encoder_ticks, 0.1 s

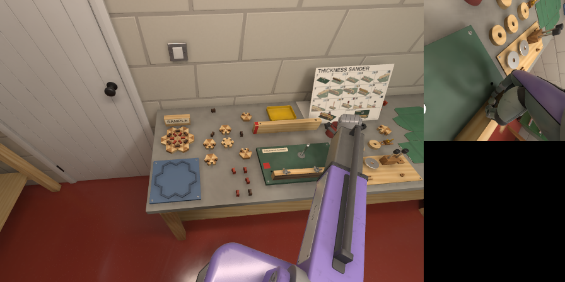R joints 12 82 183 -20 -92 44, 632 -171 48, -54 25 -80, 32 -82 -47, 7, tips 15 30 122, 15 67 123, 6 36 86, -8 31 78, -18 32 70. Torso joints 699. Base. Camera 27 196 831, 57 20 -80, 33 -94 0
2186,2981,183,1823,997,2552,7,15,30,122,15,67,123,6,36,86,-8,31,78,-18,32,70,699,0,0,2048

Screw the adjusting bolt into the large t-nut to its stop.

2193,2982,188,1842,984,2538,1,15,33,122,16,62,122,6,36,87,-9,31,78,-18,33,71,699,0,0,2048
